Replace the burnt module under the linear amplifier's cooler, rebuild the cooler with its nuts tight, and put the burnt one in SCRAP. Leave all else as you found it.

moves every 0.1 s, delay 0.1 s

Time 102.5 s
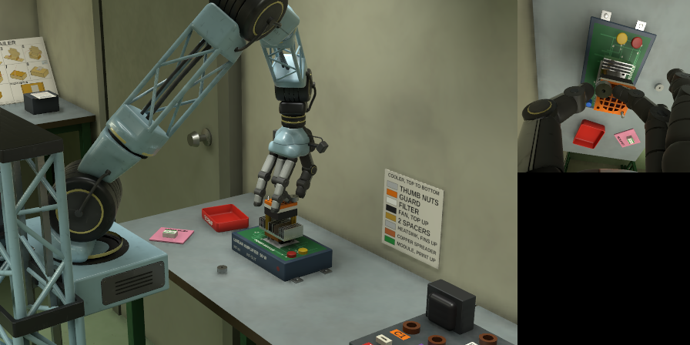C518 R522677742500600500429500429029t500472676i530597676m500524678r470595676e496546647

R500499499500512500500t500499500i500516491m500502500r500517491
R500499500500524500500i500520487r500517490
R499499501500535500500i500517488r500516489
R500500501500543500500i500511491r500514490
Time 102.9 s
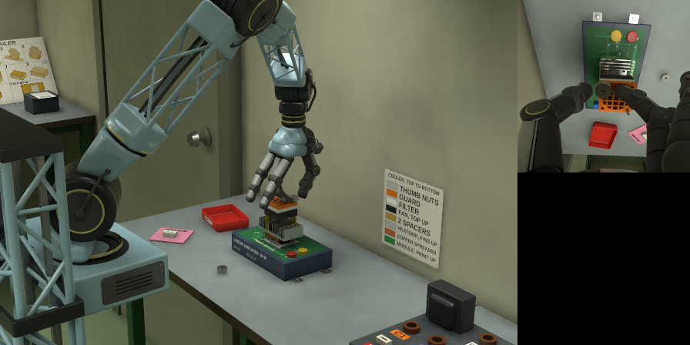C518 R522676742500600500410500456032t500471676i530617664m500526678r470613666e492543650

R500499500500547500500i500507494r500510492
R500499500500547500500i500504497r500506495
R500500500500547500500i500503497
R500500500501547500500i500504496
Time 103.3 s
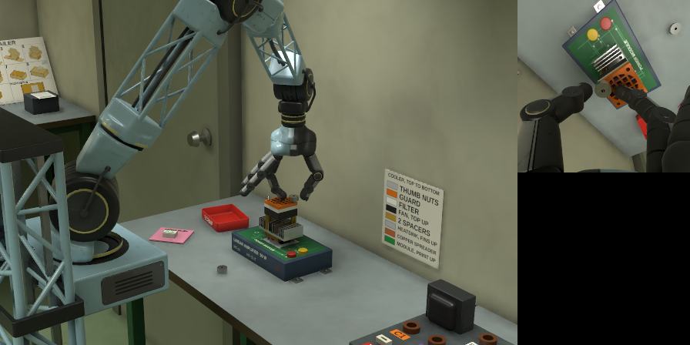C518 R522676742500600500402500518032t500471676i530622660m500526678r470623658e486539655

R500499500501547500500
R500499499500547501500
R500500500500547500500
R500501500500547500500
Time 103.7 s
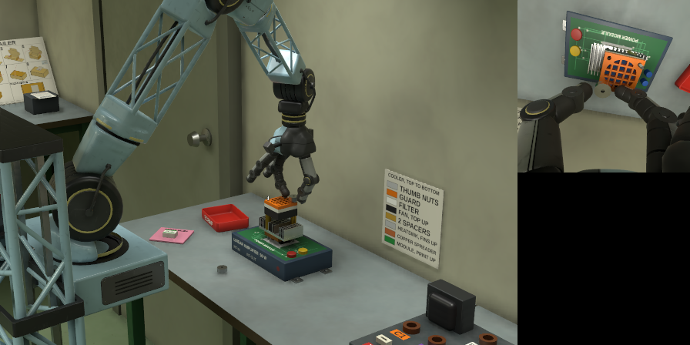C518 R523676742500600500438500578032t500471676i530625657m500526678r470624657e478536661

R500500500500547500500
R501499500500547500500
R500500500500547500500
R499500500500547500500
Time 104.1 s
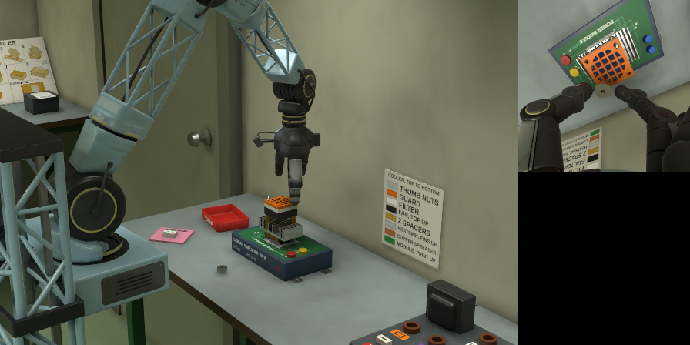C518 R523676743500600500514500599032t500471676i530625657m500526678r470624657e471534669

R500500500500546500500e491498508
R500499500500545500500
R500500500500545500500
R500500500501545500500
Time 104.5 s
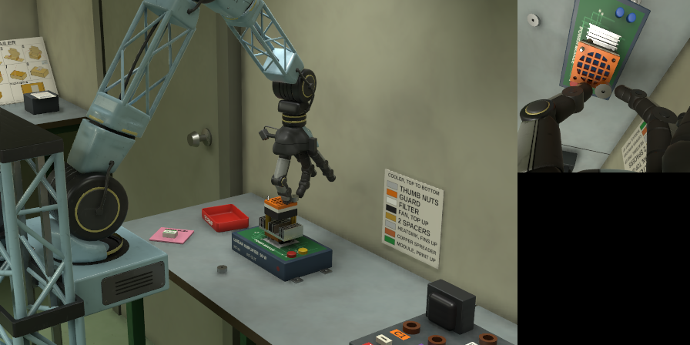C518 R523676743500600500575500566032t500471676i530625657m500526678r470624657e466533673

R500500500501545500500
R500500499500545500500
R500500500500545500500
R500500500500545500500
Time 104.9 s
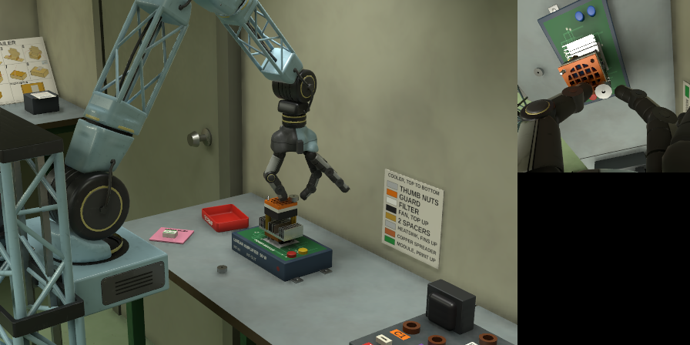C518 R523676743500600500599500512032t500471676i530625657m500526678r470624657e463532676

R500500499500545500500
R499500499500545500500
R499500500500545500500
R500500500500545500500
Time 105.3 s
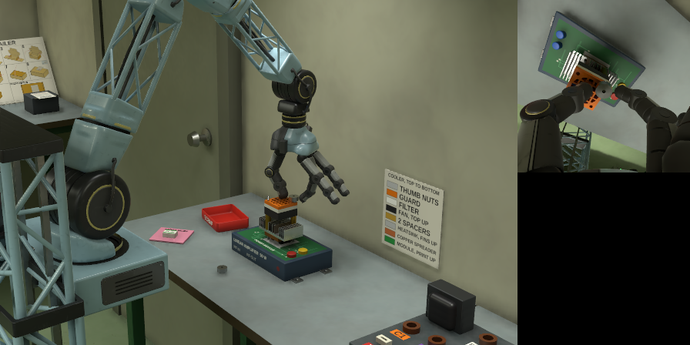C518 R523676742500600500579500439032t500471676i530625657m500526678r470624657e457532682

R500500500500544500500
R500500500500544501500
R499500500500545501500
R500500500500545500500
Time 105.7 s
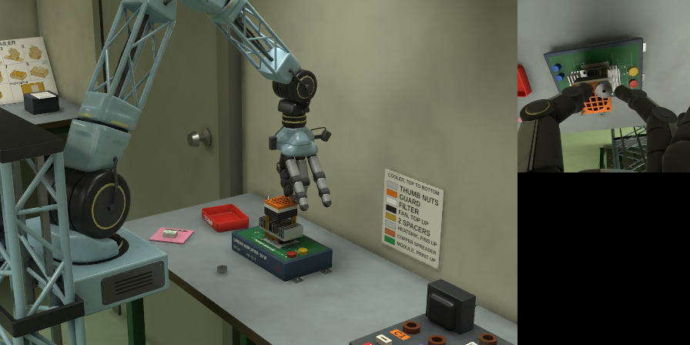C518 R523676742500600500531500405032t500471676i530625657m500526678r470624657e453533686

R499500500500545500500
R499500500500545500500
R500501499499545500500
R500500500499543500500t500502500m500499500e492503510
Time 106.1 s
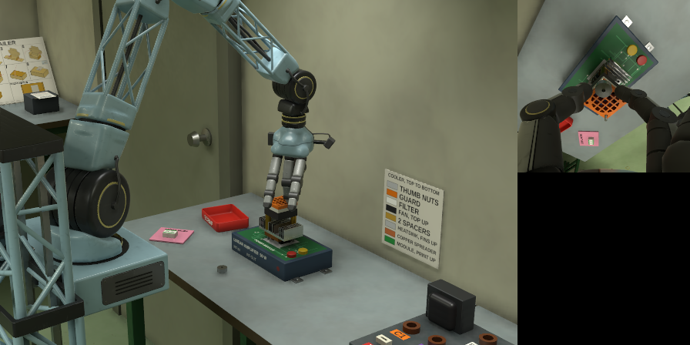C518 R522676742500600500463500407032t500471676i530625657m500526678r470624657e448533691

R500500500500537500500t500505500m500496500e491503511
R501501499500528500500m500492500e487505516
R500501500500515500500t500504500m500496500
R499500501500501500500t500499500m500496500
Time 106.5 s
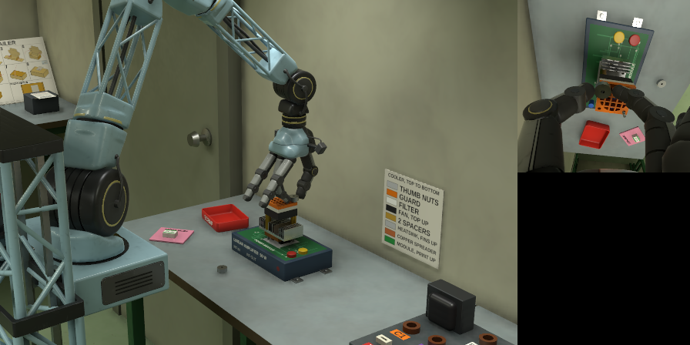C518 R522677743500600500422500438023t500475676i530625657m500521678r470624657e443535697

R500499499500487500500t500501500m500499500
R500500499500475500500t500506498i500497503m500491497r500497503
R500500500500464500500t500512496i500493506m500484494r500493506
R500500500500456500500t500515495i500493506m500479492r500493506
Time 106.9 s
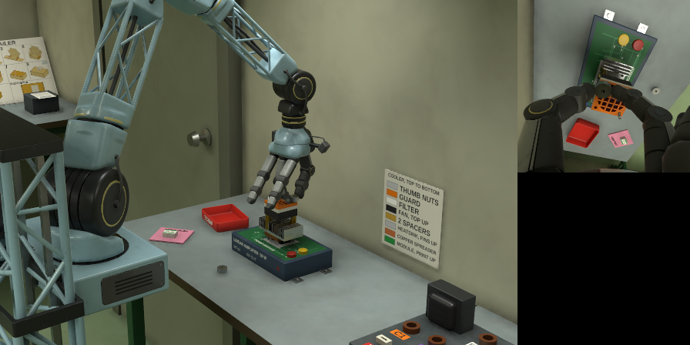C518 R522676742500600500441500419021t500476676i530624658m500520677r470623658e444535695

R500499500500453500500i500492506m500480492r500492506
R501499500500453500500i500492506m500480492r500492506
R501499500501453500500i500492506r500492506
R500499500501453499500i500492505r500492505
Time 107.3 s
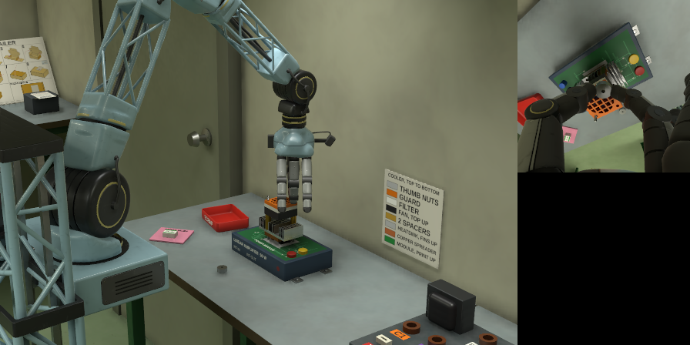C518 R522677742500600500517500401019t500477675i530612667m500519677r470612667e451533689

R500499500500453499500i500492505r500492505
R500499501500453500500i500492505r500494504
R500499501500454500500i500492505m500479491r500493504
R500499501500454500500i500492504r500496502
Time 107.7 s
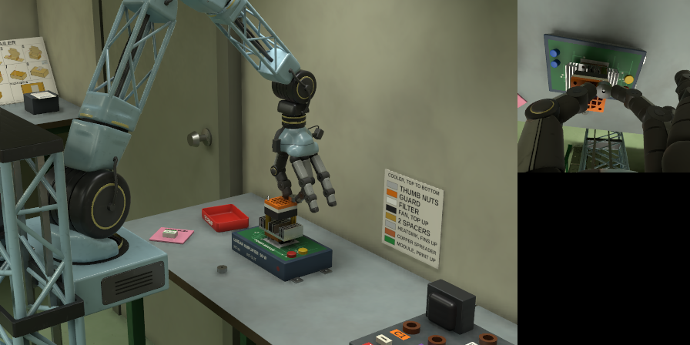C518 R523677742500600500577499437019t500477675i530603673m500519678r470603673e455532684

R500499501500453500500
R500499501500453500500r500498501
R500499501500453500500i500497501r500497501
R500499501500453501500
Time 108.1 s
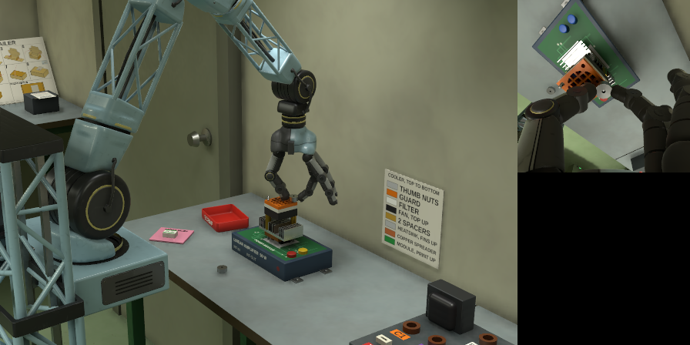C518 R523677742501600500600499494019t500477675i530597675m500519677r470600674e458532681

R500499501500453501500r500497501
R499499501500453500500r500496501
R499499501500453500500
R499499501500453500500
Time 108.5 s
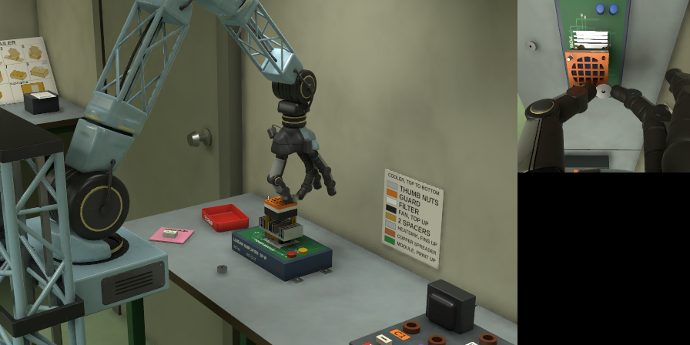C518 R523677742500600500573500568019t500477675i530595676m500519677r470594676e464533675

R499499501500454500500
R499499501500454500500
R499499501500453501500
R499499501500453501500e515504486
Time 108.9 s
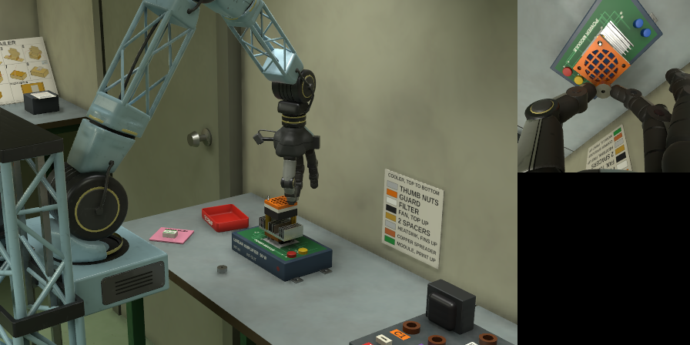C518 R523676742501600500520500598019t500477675i530595676m500519677r470594676e468533671

R498499501500453500500
R498499500500453500500
R499500500500453500500
R499500500500453500500
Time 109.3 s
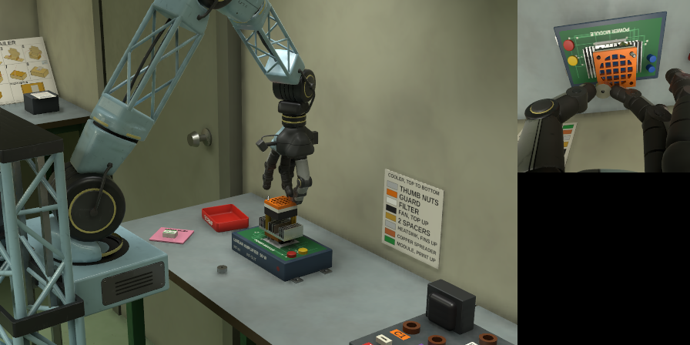C518 R523677743500600500450500587019t500477676i530595676m500519677r470594676e474535666

R499499499500453500500
R499499499500453500500
R499499499500454500500
R499499500500454500500
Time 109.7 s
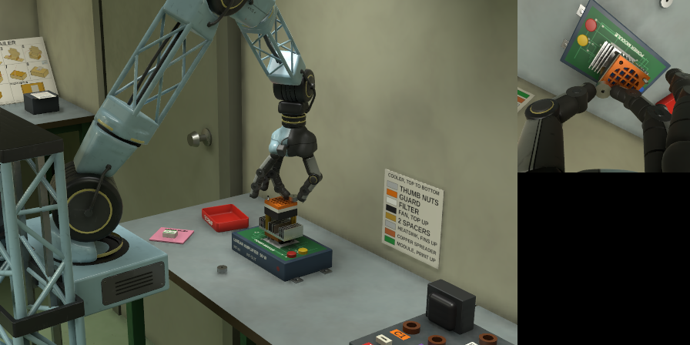C518 R523677743500600500405500533019t500477676i530595676m500519677r470594676e480537660

R499499500500453500500e519509485
R500499499500453500500t500511496m500484494
R500499499500453500500t500504499m500494498
R500500499500453499500t500499500m500499500
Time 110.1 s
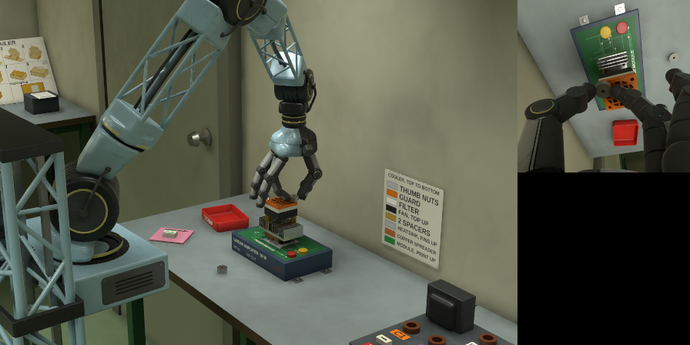C518 R522676742500600500411500454020t500476676i530595676m500519678r470594676e489541652

R500500500500466499500m500501500
R500500500500485500500t500499500
Rt500499500m500500499
Rt500497499i500502499m500502499r500502499
